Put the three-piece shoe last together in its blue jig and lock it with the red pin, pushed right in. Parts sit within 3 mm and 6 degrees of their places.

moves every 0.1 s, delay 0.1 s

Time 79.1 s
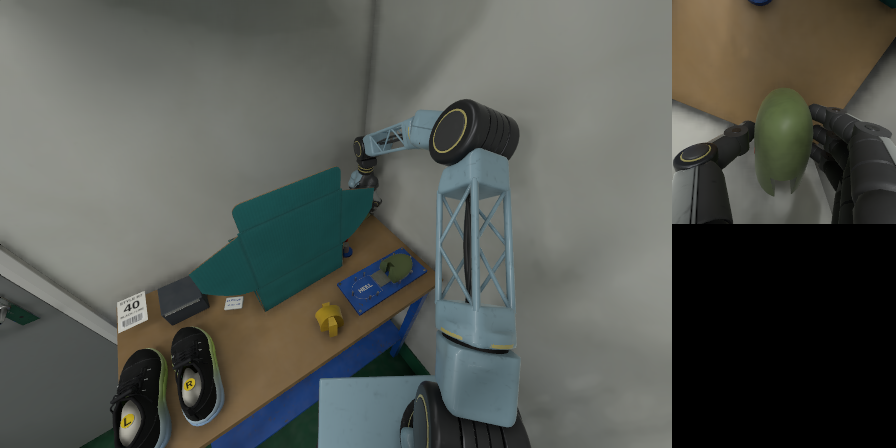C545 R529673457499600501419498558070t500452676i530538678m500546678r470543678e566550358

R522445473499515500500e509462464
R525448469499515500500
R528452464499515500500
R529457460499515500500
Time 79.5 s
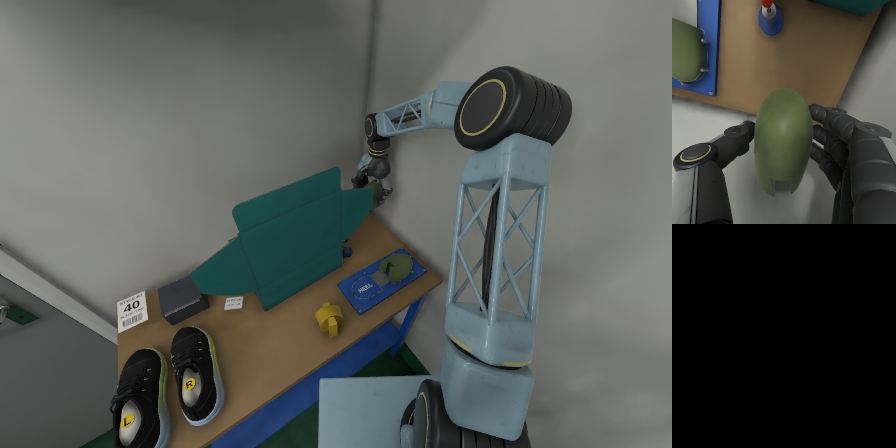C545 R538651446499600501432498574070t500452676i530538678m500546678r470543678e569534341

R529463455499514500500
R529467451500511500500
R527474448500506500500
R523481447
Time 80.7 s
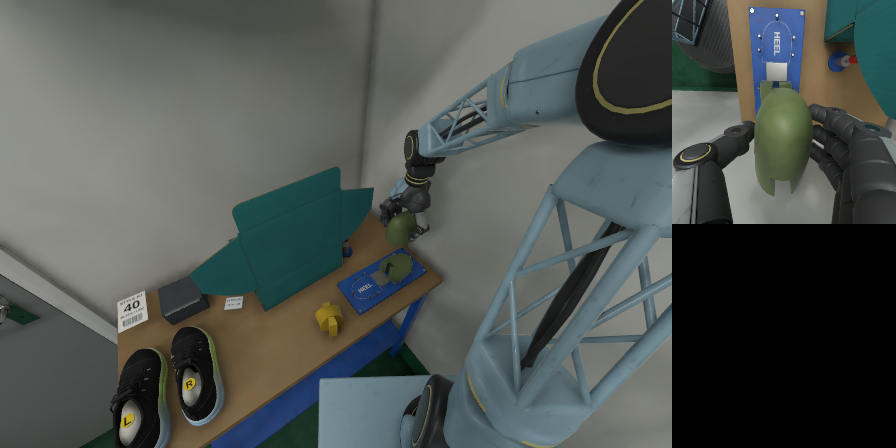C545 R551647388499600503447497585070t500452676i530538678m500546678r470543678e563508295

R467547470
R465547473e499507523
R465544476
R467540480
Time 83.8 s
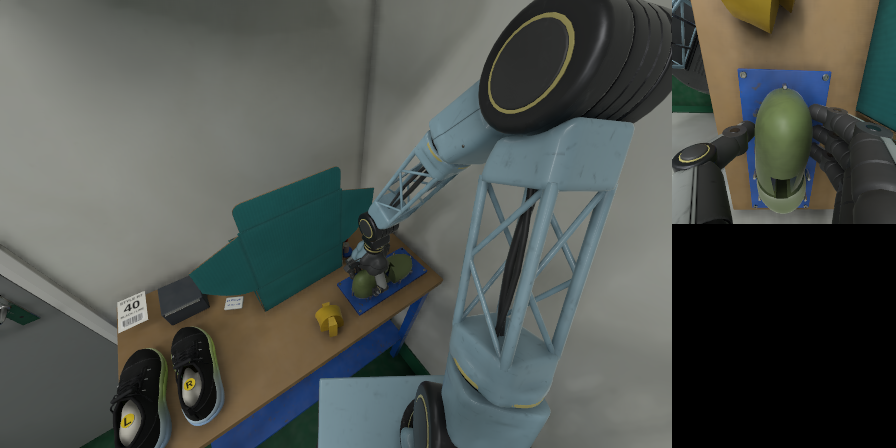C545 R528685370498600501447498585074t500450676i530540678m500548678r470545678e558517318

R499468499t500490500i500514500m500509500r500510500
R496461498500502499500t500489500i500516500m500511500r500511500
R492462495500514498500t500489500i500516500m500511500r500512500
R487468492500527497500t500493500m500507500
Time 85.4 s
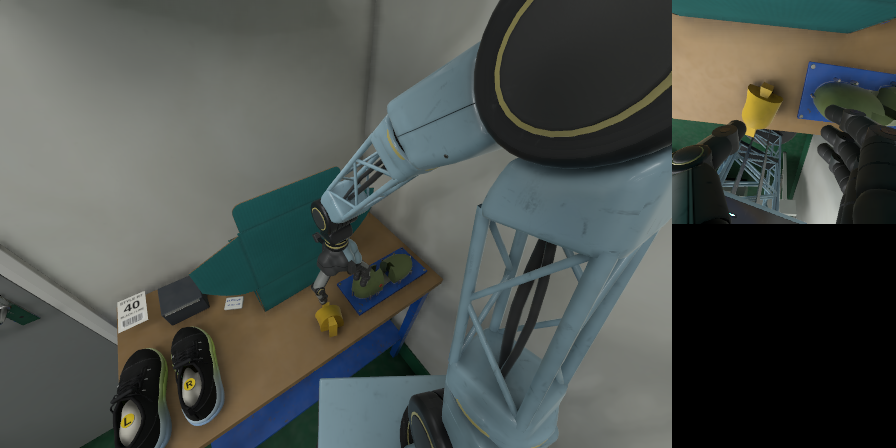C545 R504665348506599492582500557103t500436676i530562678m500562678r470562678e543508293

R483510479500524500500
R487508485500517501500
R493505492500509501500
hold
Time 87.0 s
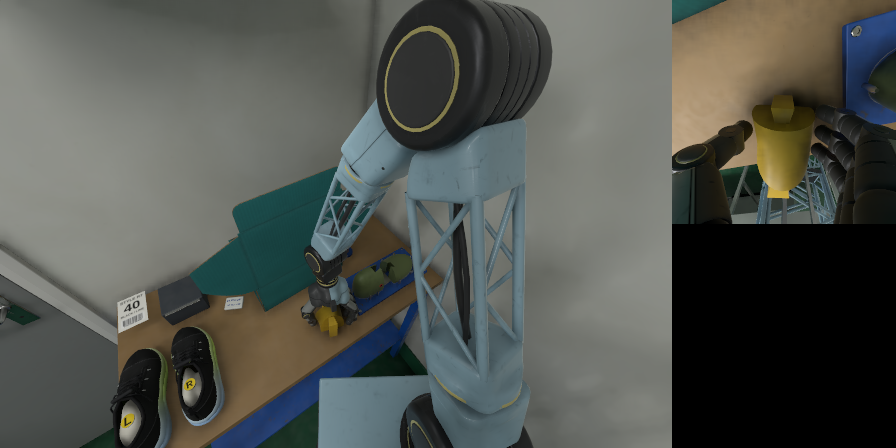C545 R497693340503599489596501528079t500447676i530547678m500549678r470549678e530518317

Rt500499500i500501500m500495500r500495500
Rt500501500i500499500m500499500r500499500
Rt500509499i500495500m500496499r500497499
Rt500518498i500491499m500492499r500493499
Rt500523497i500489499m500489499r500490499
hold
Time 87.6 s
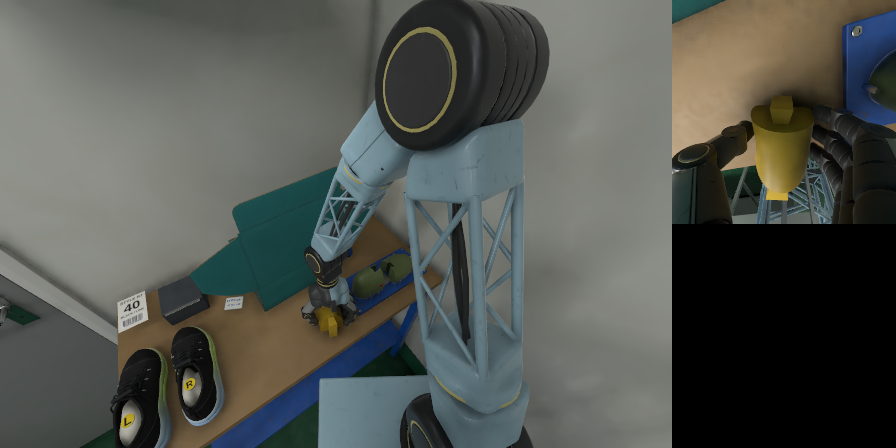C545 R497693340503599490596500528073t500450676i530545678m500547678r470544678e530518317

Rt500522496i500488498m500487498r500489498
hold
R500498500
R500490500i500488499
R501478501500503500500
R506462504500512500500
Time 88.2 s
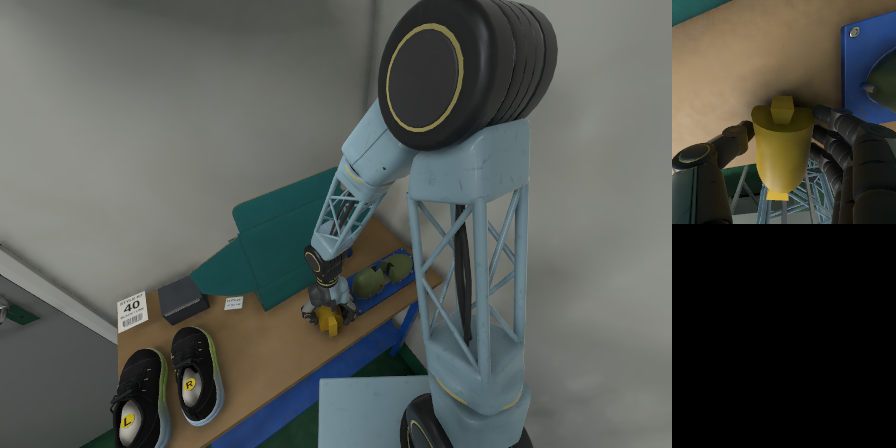C545 R497691340503599490596500528073t500450676i530545678m500546678r470543678e531518315

R512450508500522500500
R519447514500528500500
R526451519499530500500
R532458526499530500500
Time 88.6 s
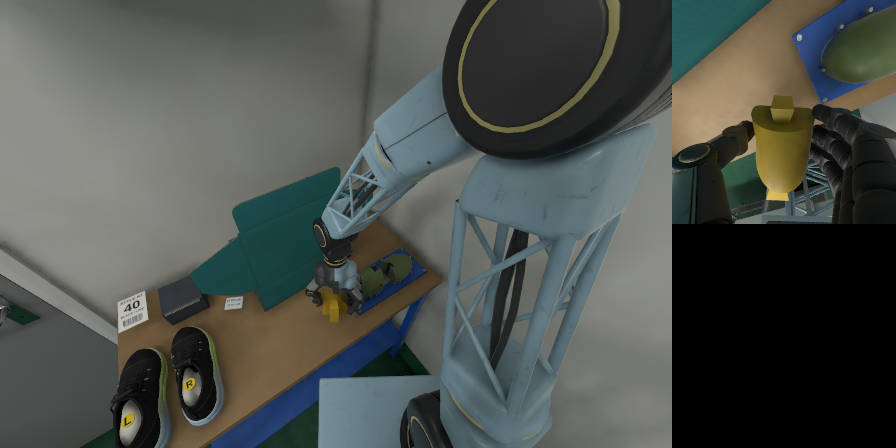C545 R504669346499599490600501492073t500450676i530545678m500546678r470543678e542508294

R537465530499530500500
R542474533500531500500
R545482536500531500500
R547491539500529499500
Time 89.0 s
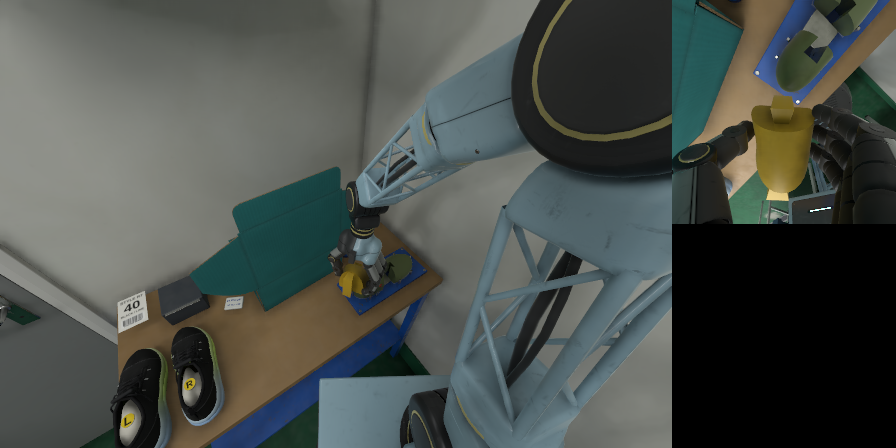C545 R520658359493599491587501451073t500450676i530545678m500546678r470543678e548506288

R548499539499528499500
R545509537500525499500
R540514533500522499500
R530515524501516499500
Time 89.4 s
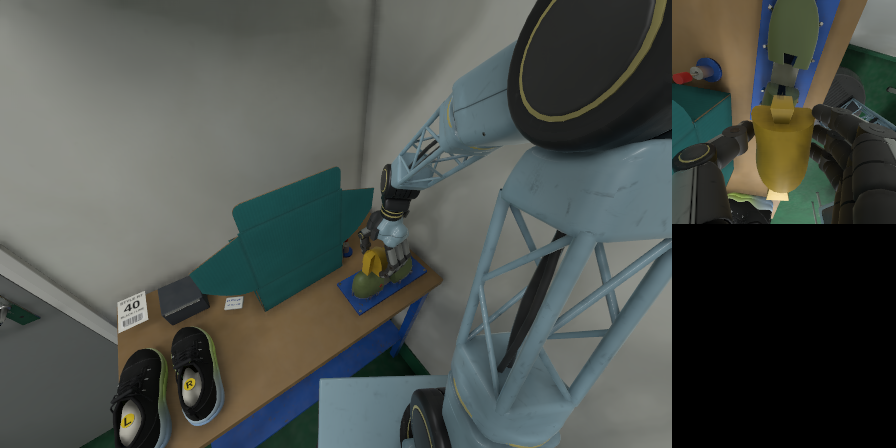C545 R538660374491599492564500423073t500450676i530545678m500546678r470543678e551509298

R520513516501510499500e508507519
R510507507501505500500e506504510
R504502503
hold
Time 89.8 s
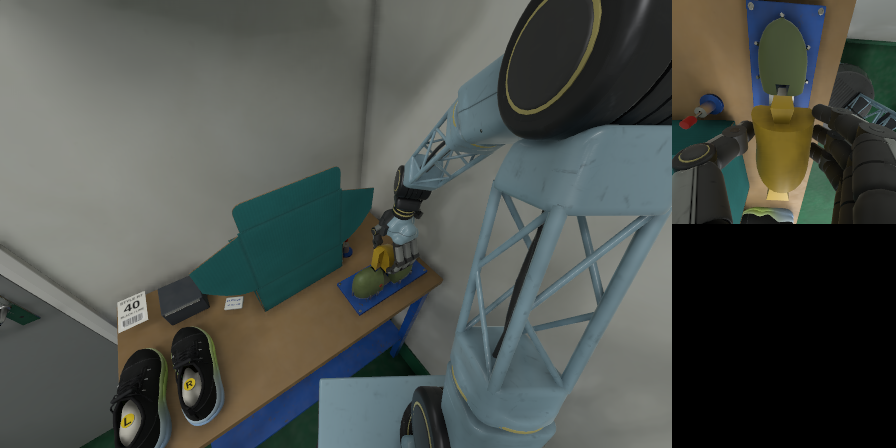C545 R543664379490599494555501417073t500450676i530545678m500546678r470543678e553511304

hold
hold
R500499500500500499500
R499500500
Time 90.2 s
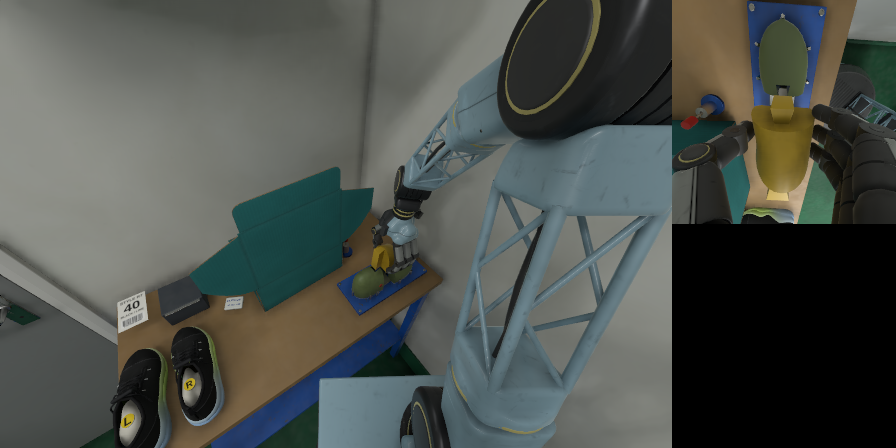C545 R543664378491599494556501417073t500450676i530545678m500546678r470543678e552510304

R498501501500500498500
R499503500
R499504500
R500505500
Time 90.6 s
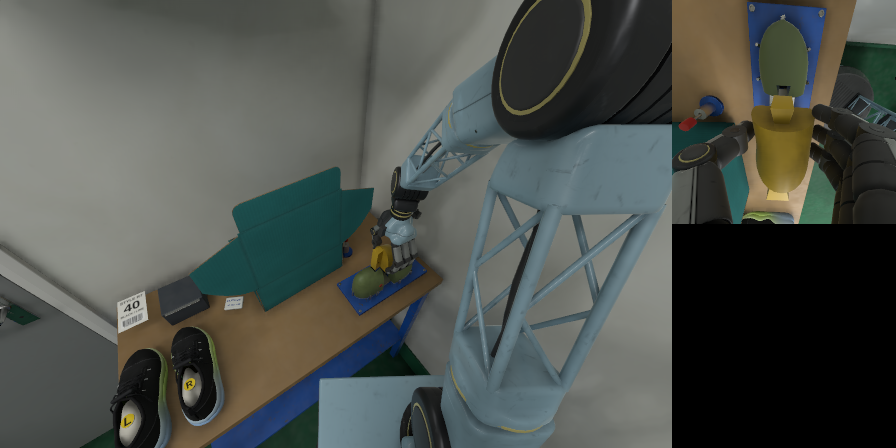C545 R543665379492600494556500417073t500450676i530545678m500546678r470543678e552511305

R500505500
R500505500
R500505499
R501505500
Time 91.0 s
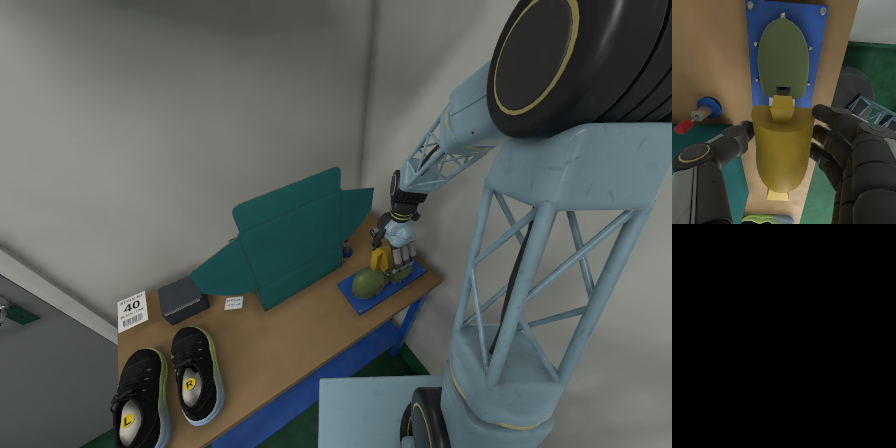C545 R543667379492600494556500417073t500450676i530545678m500546678r470543678e552512307

R500505500
R500505500
R500506499
R500506499
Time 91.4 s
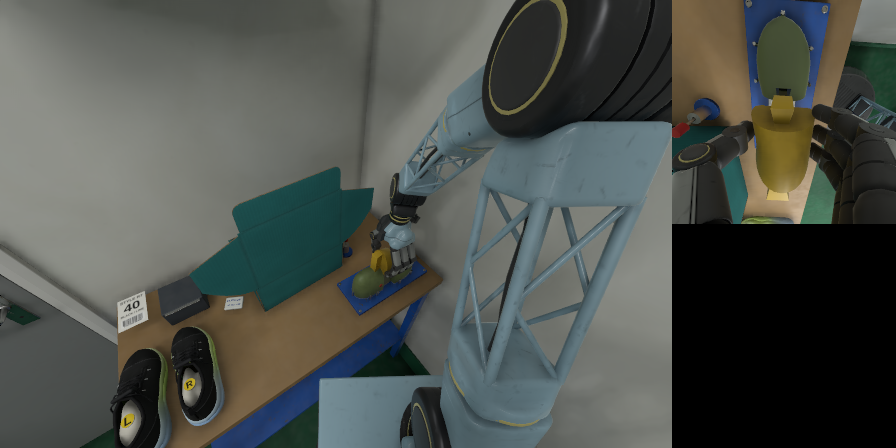C545 R543670379492600494556500417073t500450676i530545678m500546678r470543678e552512308

R500506500
R500505500
R500505500
R500505500
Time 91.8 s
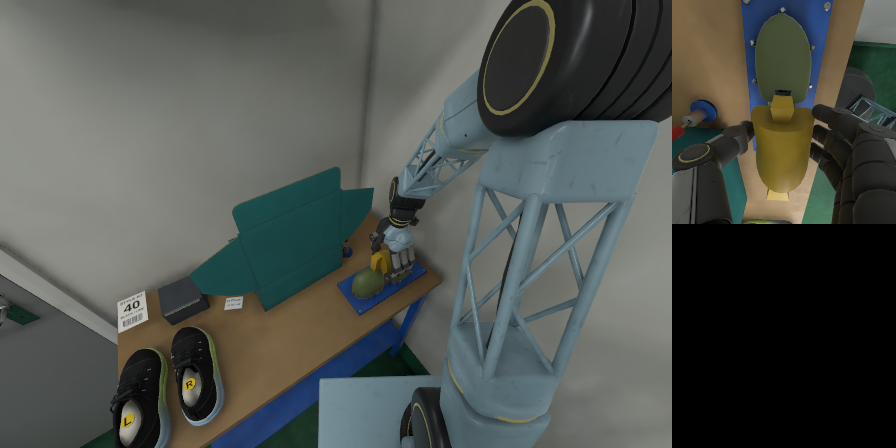C545 R543672379492600494556499417073t500450676i530545678m500546678r470543678e552513310

R500505500
R500505500
R500505500
R500505500
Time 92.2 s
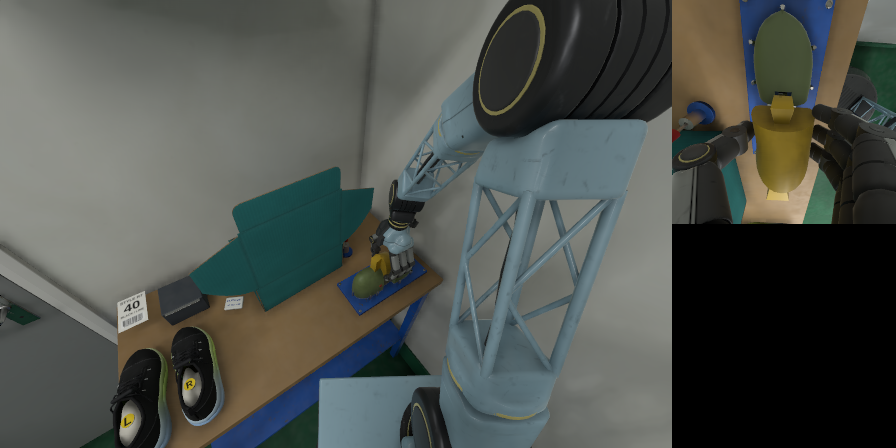C545 R543674379492600494556500417073t500450676i530545678m500546678r470543678e552514312

R500504500
hold
hold
hold
R500504500t500520497i500489498m500488498r500490499
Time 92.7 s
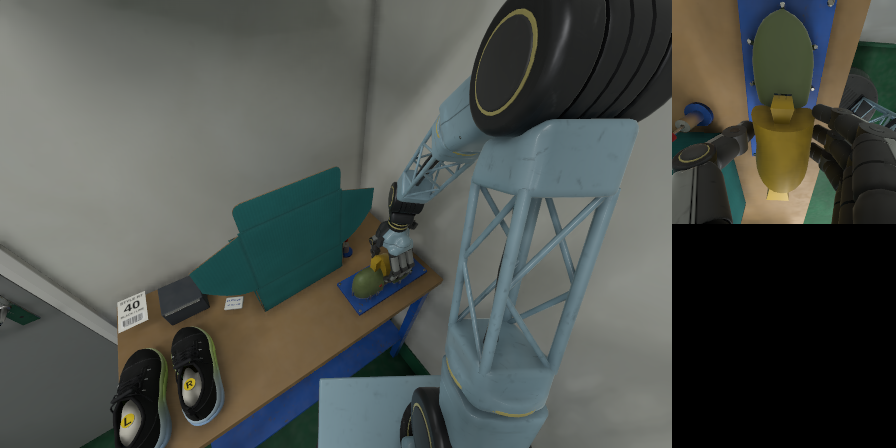C545 R543676379492600494556500417073t500450676i530545678m500546678r470543678e552515314

R500511500t500517498i500490499m500489499r500492500
R500518500t500515499i500491499m500491499r500493500
R500521500t500513499i500492499r500493499
R500520500t500512499i500493499m500492499r500494499
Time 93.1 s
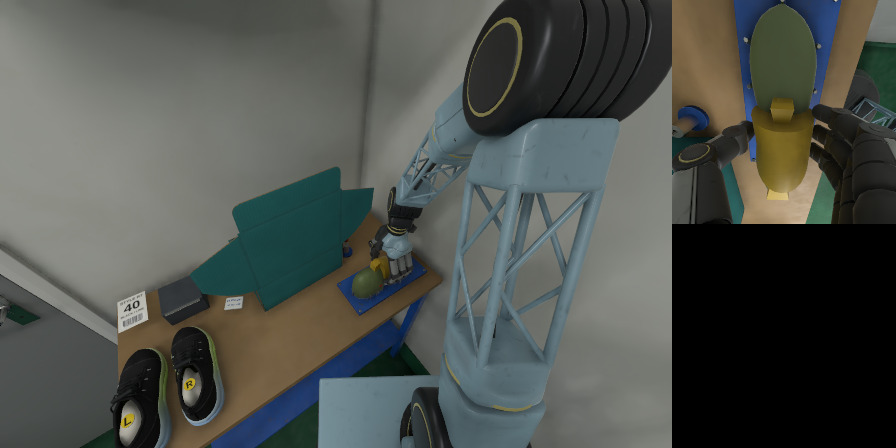C545 R543682379492600494556500417074t500449676i530545678m500546678r470544678e551517319

R500518499
R500514499t500511499i500494499m500493499r500495499
R500511499
hold
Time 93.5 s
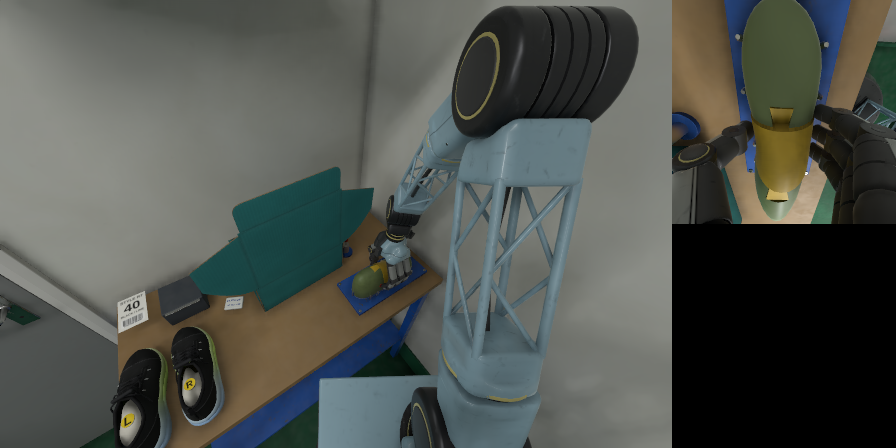C545 R543688379492600494555499417074t500449676i530546677m500546678r470544678e551520324

Rt500511499m500494499r500495500
Rr500495500
hold
R500503499t500510499i500495500m500495499r500496500
Rt500503502i500505502m500502502r500507502
Rt500487505i500532502m500512503r500537501
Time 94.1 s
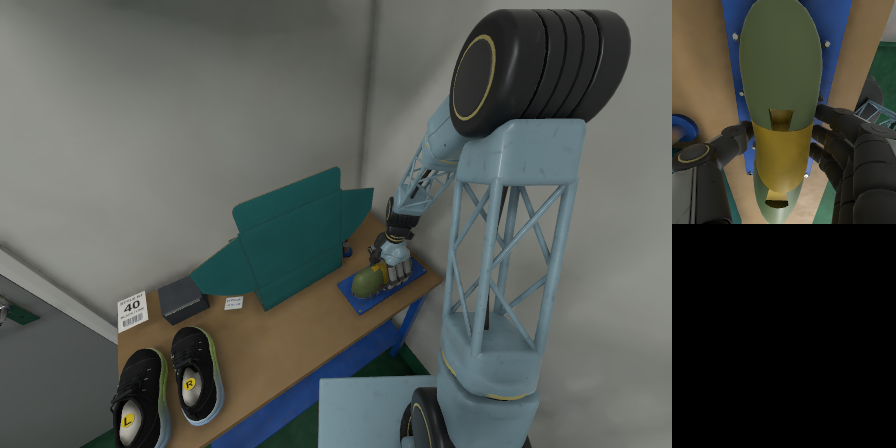C545 R543689379492600495555500417075t500448676i530548678m500547678r470545679e551520324

Rt500469503i500557493m500532502r500561491
Rt500462498i500560484m500535499r500561483
Rt500471496i500545479m500526498r500539484
Ri500522486m500516497r500523486
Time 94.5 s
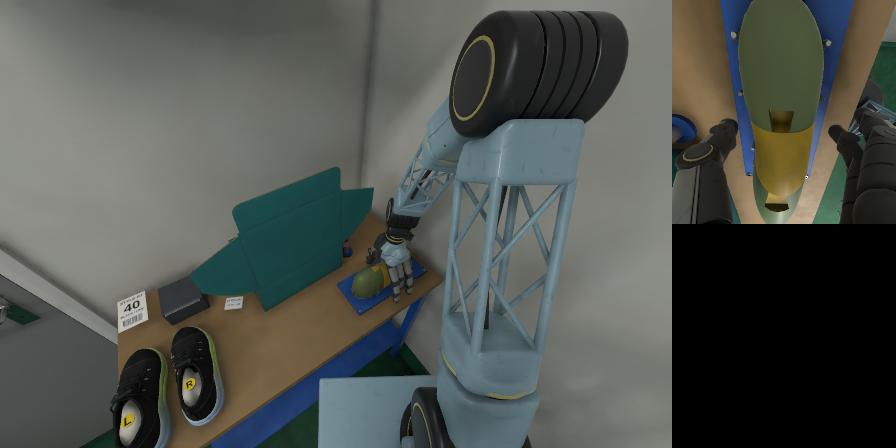C545 R543689379492600494556500417144t500414678i530612667m500582680r470612667e551520325

Ri500512490r500512490
Rt500497499i500506495m500505499
R500499500t500500499m500499499
R500493500t500504500m500495500
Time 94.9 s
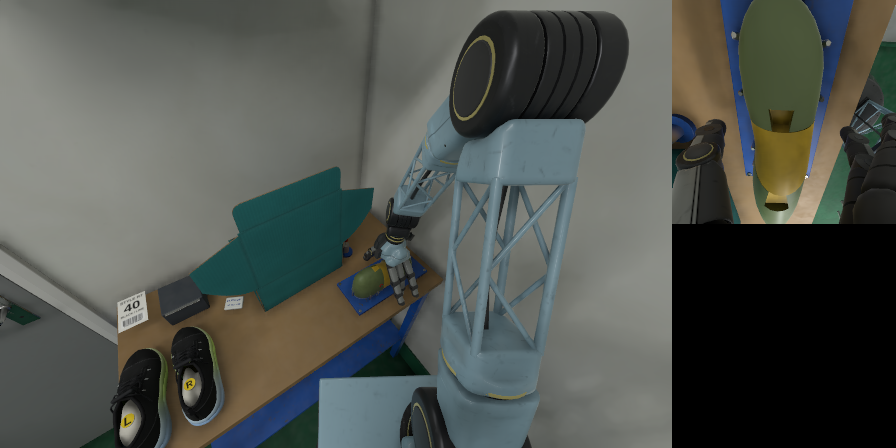C545 R543689378492600494556500417152t500408676i530625657m500590678r470619662e551520325

R500486501t500508500m500491500
R501480501t500510500m500490500
R502477503t500510499m500490499
R507472511t500509499m500490499e505492483
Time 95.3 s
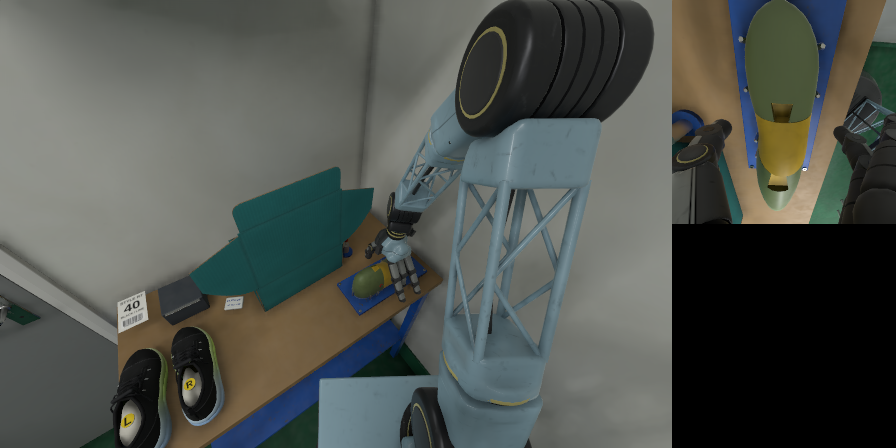C545 R543683379492600494556500417138t500417677i530625657m500579679r470619662e551518321

R512468520t500507500m500490500e507494487
R516466528t500506500m500490500e507496491
R515466532t500507500m500489500
R512467535500497500500t500508499m500489500
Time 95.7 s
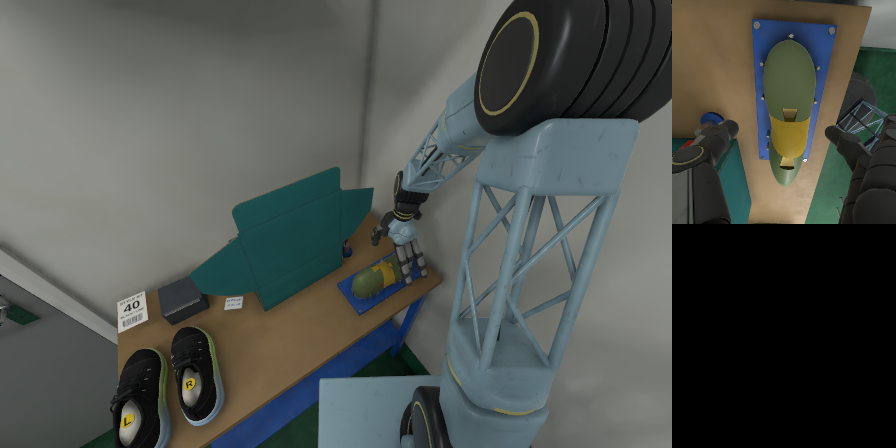C545 R548668389492600494556500417114t500427676i530625657m500564678r470619662e554515314

R510468536500493500500t500508499m500489500
R507470536500488500500t500508499m500488500
R503471537500483500500t500508500m500488500
R499474537500480500500t500509500m500488500
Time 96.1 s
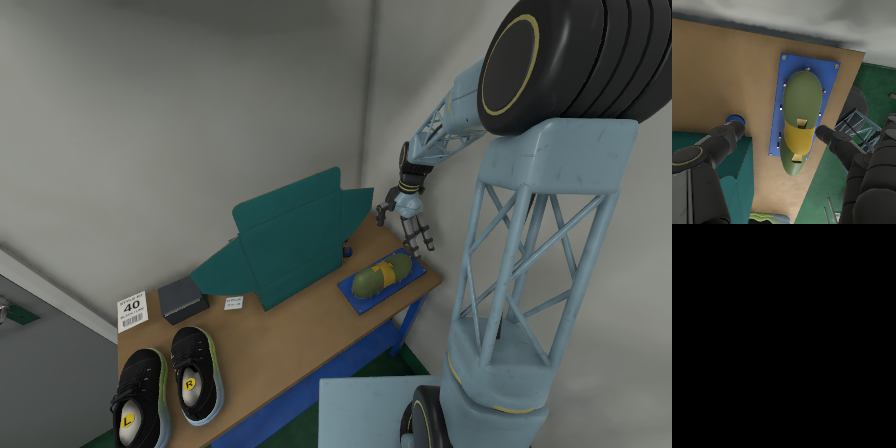C545 R551656404493600493568499427091t500436676i530625657m500550678r470619662e555516317

R495476536500479500500t500509500m500489500
R491481533500478500500t500510500m500489500
R487485531500478500500t500510500m500488500
R482491528500479500500t500510500m500495500
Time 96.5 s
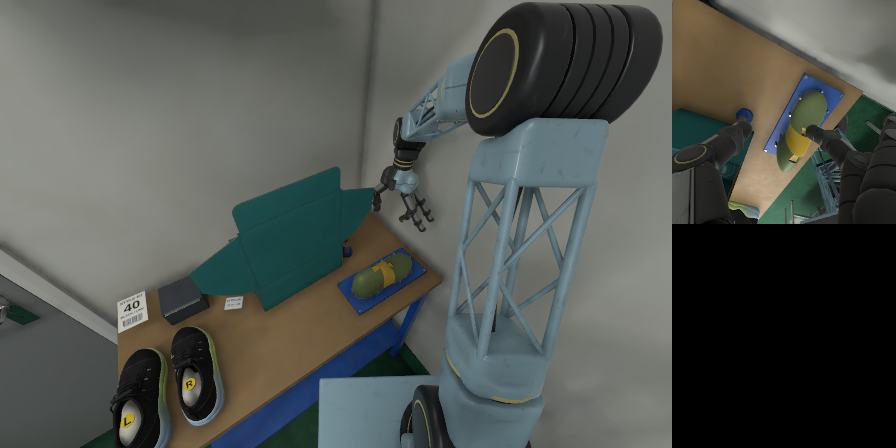C545 R549648416496600491585499448070t500445676i530625657m500539678r470619662e555519322

R479495524500480500500t500510500m500495500
R476500519496482502500t500511500m500496500
R474504515491484503500t500512500e501522533
R473511512484488505500t500512500
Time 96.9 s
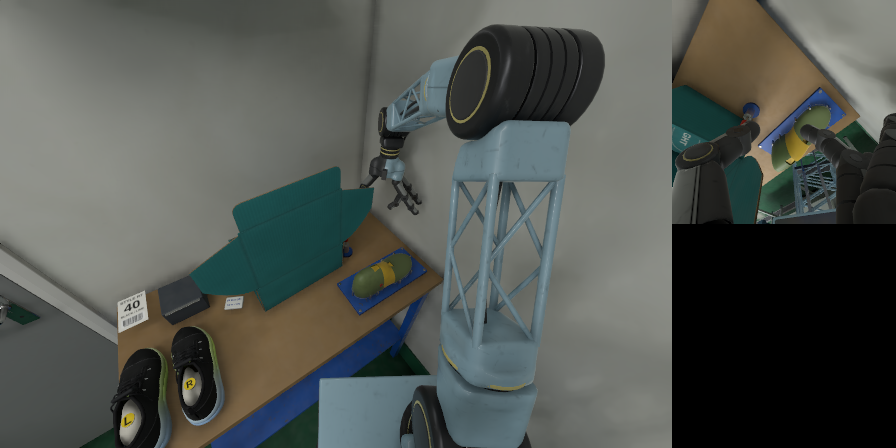C545 R538646426497599484597499476049t500458676i530625657m500531678r470619662e554527335

R471516508480492505500t500501500i500499501m500496499r500505495
R470520503477496505500t500503499i500496504m500491498r500503498
R468524498477499505500t500502500i500499500m500501500r500506495
R469528492477500505500t500502500m500501501
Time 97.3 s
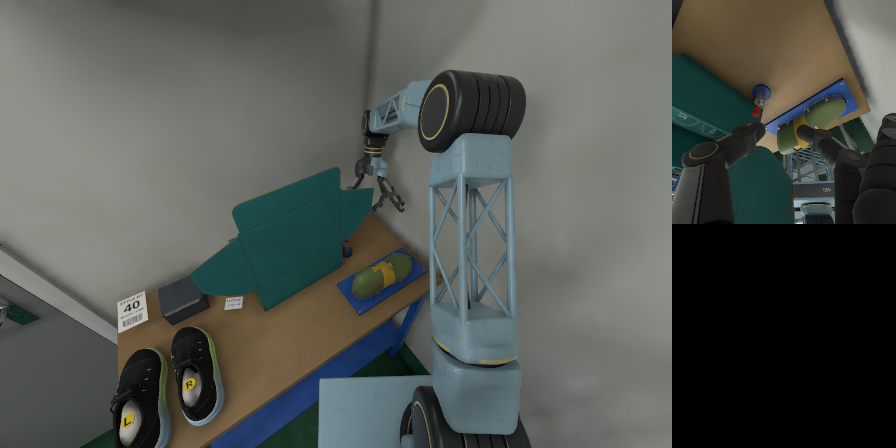C545 R526653427494589456599499484039t500464675i530622659m500526677r470621660e551544354

R469531488478501505500t500505499i500501499m500497499r500501499
R471532484481501504500t500502500i500505496m500502500r500501499
R476530483485501503500t500502500i500503497r500501499
R482523484489500502500i500504496
